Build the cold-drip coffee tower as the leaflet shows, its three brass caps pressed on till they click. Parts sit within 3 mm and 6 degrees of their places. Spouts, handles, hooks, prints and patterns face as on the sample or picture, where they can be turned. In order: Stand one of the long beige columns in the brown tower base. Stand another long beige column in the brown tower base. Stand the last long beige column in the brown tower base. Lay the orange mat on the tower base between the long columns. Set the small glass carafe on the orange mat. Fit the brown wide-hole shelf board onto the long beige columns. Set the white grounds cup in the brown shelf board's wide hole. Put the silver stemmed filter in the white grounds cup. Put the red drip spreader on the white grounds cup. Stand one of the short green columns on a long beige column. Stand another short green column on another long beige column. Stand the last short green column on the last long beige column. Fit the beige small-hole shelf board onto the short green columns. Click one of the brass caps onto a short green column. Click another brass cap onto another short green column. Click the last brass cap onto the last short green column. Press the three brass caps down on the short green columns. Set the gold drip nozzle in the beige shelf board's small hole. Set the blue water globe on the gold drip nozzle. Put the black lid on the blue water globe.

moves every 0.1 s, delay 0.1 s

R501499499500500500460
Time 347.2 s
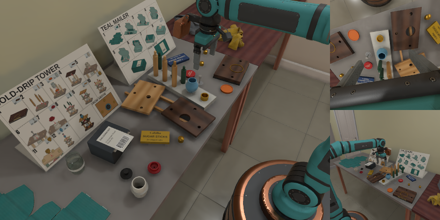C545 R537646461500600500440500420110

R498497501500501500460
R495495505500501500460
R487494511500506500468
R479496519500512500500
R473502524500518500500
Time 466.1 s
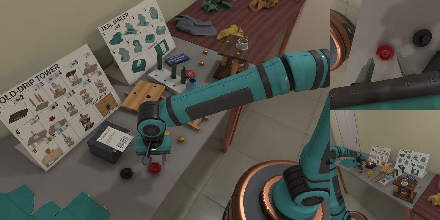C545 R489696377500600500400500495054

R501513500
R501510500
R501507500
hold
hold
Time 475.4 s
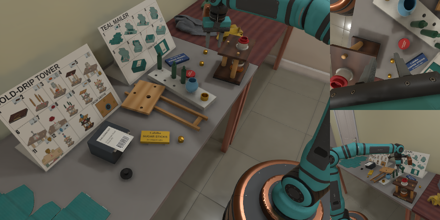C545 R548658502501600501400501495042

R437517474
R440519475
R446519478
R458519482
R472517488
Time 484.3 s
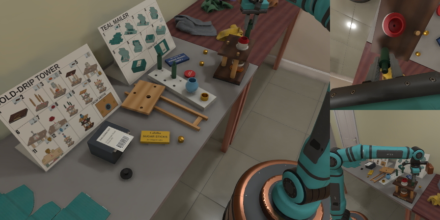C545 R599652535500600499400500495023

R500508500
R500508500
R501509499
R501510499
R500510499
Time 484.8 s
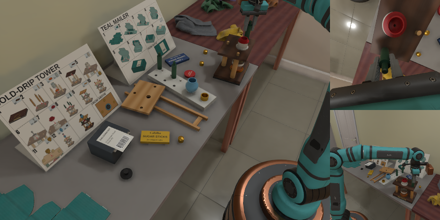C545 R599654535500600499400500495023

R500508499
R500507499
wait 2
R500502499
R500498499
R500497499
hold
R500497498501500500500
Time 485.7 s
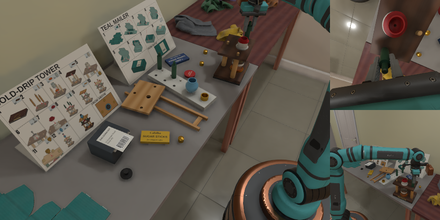C545 R599654536500600499400500495023

hold
hold
hold
R500497498500500500515
hold
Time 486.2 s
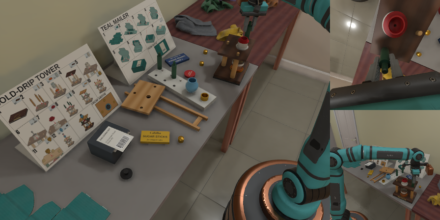C545 R599654536500600500400500495023

hold
hold
R501495499
R501489499
R501480499
R500471499
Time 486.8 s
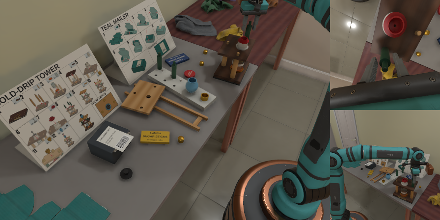C545 R599652535500600500400500495038

R499465499
R498463498
R492466495
R481470491
R466479485500500500504
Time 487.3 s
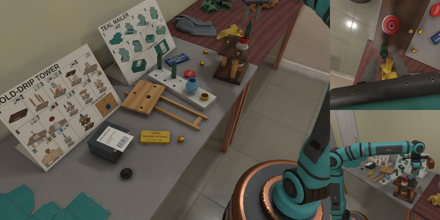C545 R597639535500600500400500495038

R451488480
R441500475
R436510473
R435519473
R435524473
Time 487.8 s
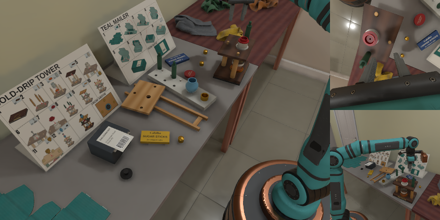C545 R574639526501600500400501495042

R436526474
R436527473
R436527474
R435526473
R435526474
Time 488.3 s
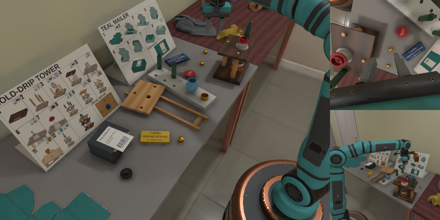C545 R551649518501600500400501495042

R435525473
R435525473
R435526473
R439527475
R445527477
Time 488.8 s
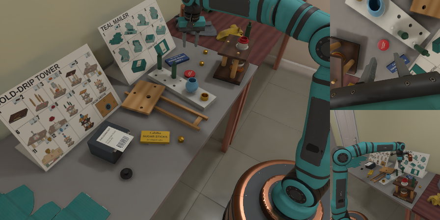C545 R525660508501600500400501495042

R456525482
R470520487
R483514492
hold
hold
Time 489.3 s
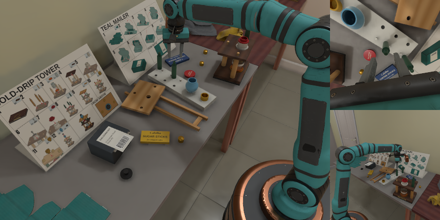C545 R510669502501600500400501495042

R500500499
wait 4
R501499500
hold
hold
hold
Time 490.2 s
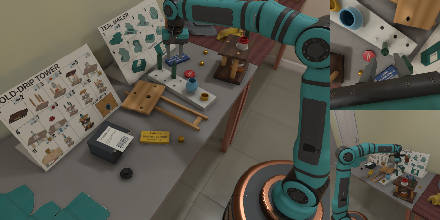C545 R510670502500600500400500495042

R501503500
R501509500
R501518500
R501525499
R501529499
R501529499
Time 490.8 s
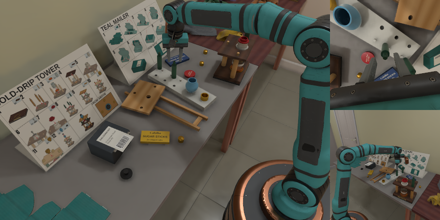C545 R510677502500600500400500495042

R501527499
R500522499
R500517499
R500511499
hold
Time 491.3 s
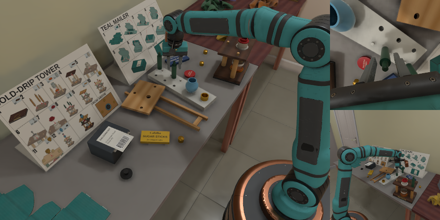C545 R510686502500600500400500495042

hold
hold
R501499500500500500460
R501499500500500500460
R500499500500500501462
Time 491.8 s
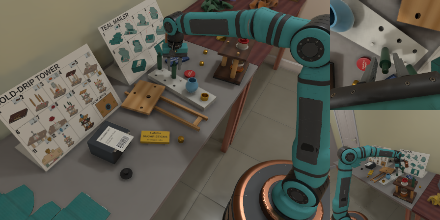C545 R510687502500600500400500495023

R500499499
R500498499
R501493499
R501487499
R501481499
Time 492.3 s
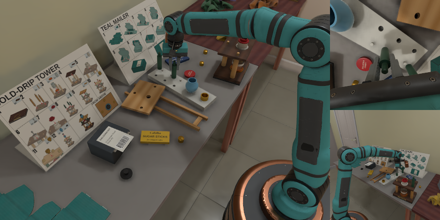C545 R510685502499600500400499495023

R500478499
R500482499
hold
hold
hold
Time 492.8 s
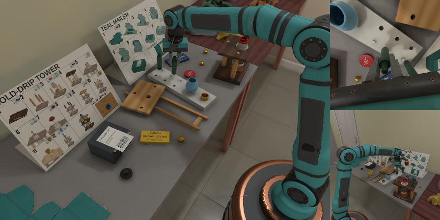C545 R510680502499600500400499495023

hold
R505494499
R510490500
R520482500
R531475500
R542467499
R551463500
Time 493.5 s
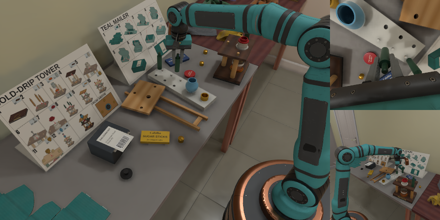C545 R516674502499600500400499495023

R556460500
R558459500
R559459500500500499500
R560460499
R560461499
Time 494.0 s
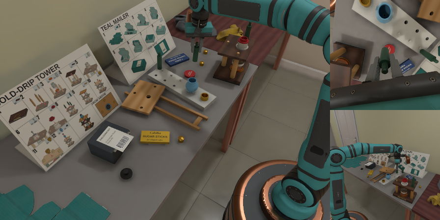C545 R536660502499600500400499495023

R561463499
R562467500
R564473500
R564482500
R563489499
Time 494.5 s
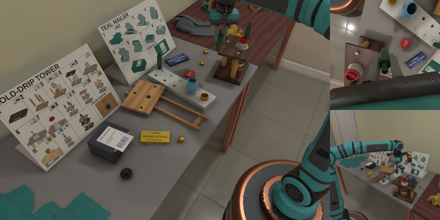C545 R561647502499600499400499495023

R554498499
R542505499
R526511499
R514512499
R506509499
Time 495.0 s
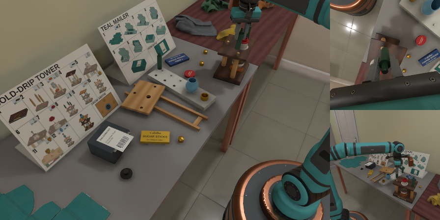C545 R581647502500600499400500495023

hold
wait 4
R500499498
hold
hold
R500500498
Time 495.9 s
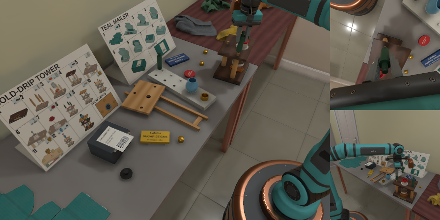C545 R582649502500600499400500495023

R499502498
R499504498
R500505498
R500506498
R501506498
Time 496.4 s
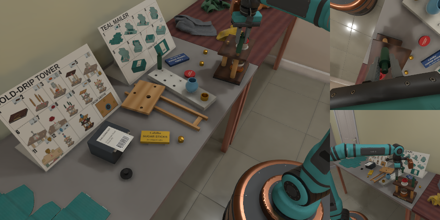C545 R582651502500600499400500495023

R500506499
R500505499
R500506499
R500507499
R500508499
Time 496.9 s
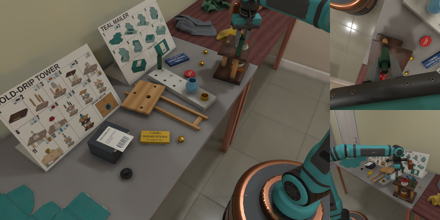C545 R582653502500600500400500495023

R500509499
R500510499
R500510499
R500508499
hold
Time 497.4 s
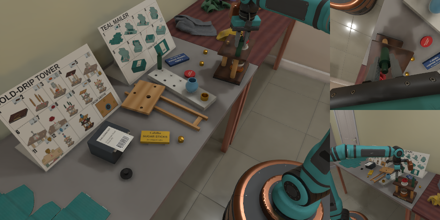C545 R582655502500600500400500495023

hold
R500502499
R500498499
R500497499
R500497499500500500500
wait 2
R500497498500500500515
hold
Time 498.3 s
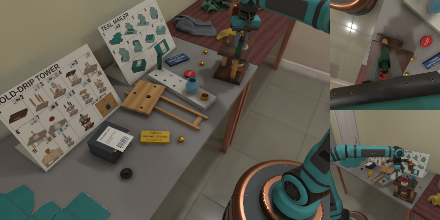C545 R582654502500600500400500495035

hold
hold
R501496499
R501490499
R501481499
R500471499
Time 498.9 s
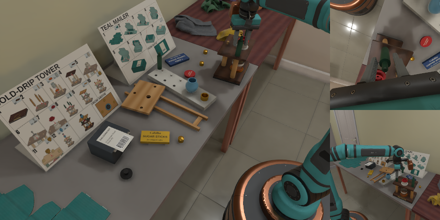C545 R582652502500600499400500495038

R500465499
R499464499
R493466500
R482471502
R467478505500500500504
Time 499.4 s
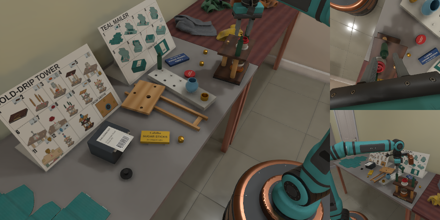C545 R580639502500600500400500495038

R451487509
R440498511
R434509512
R433518511
R434523511
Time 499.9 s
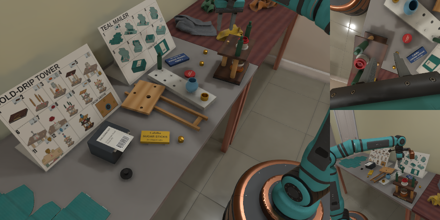C545 R557638507501600499400501495042

R434526511
R434527511
R434527511
R434527511
R434526511
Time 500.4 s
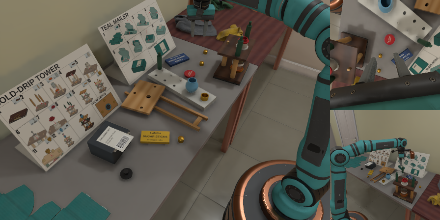C545 R531650513501600499400501495042

R433526512
R434527512
R434528511
R438528510
R444527509
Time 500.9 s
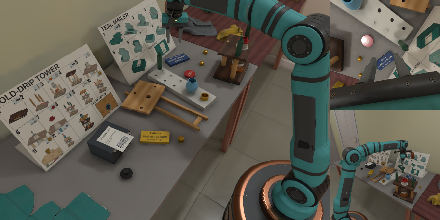C545 R504661518501600499400501495042

R456525508
R471521505
R484515502
R493507500
hold
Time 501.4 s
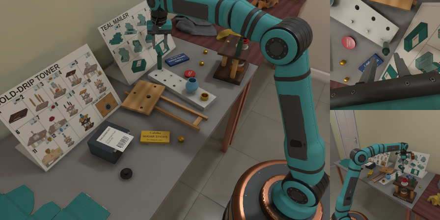C545 R492669521500600499400500495042

hold
hold
hold
R501504499
R501510499501500501500
R501518499
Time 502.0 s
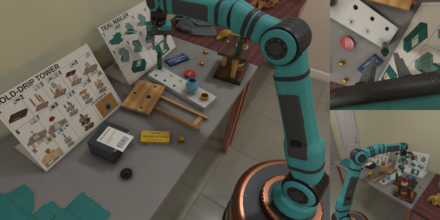C545 R492671521500600500400500495042

R501524499
R500528499
R500530500
R500527500
R501523499
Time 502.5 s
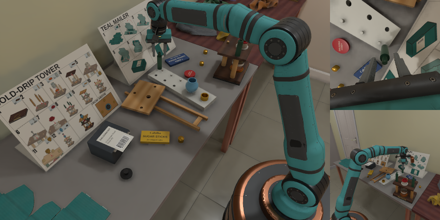C545 R492681521499600500400499495042

R501516499
R501510499
hold
hold
R500499499
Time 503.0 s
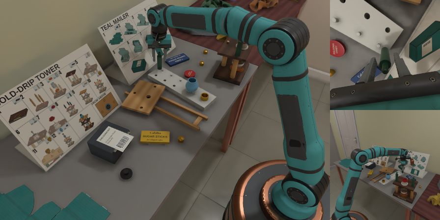C545 R492687521499600500400499495042

R500499499500500500460
R500499499500500500460
R500498499500500500467
hold
hold
R501493499
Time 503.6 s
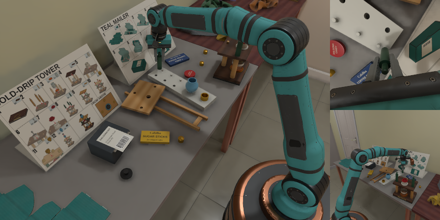C545 R492687521499600500400499495023

R501487499
R501481499
R501478499
R500482499
hold
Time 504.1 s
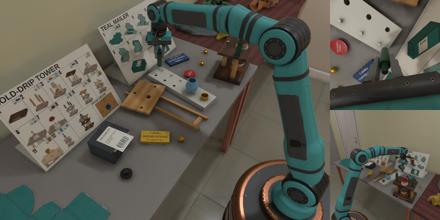C545 R492681521499600500400499495023

hold
hold
hold
R506495500
R513492500
R527486501
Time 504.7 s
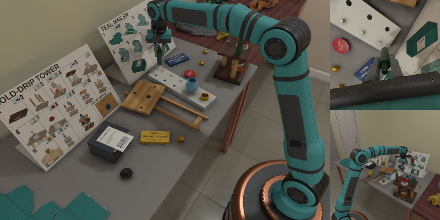C545 R493679521499600500400499495023

R541481502
R554475504
R563471505
R568470505
R570470505
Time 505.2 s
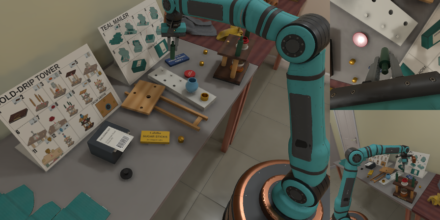C545 R511671522499600500400499495023

R570469505
R569467504
R567464504
R566462504
R565460504
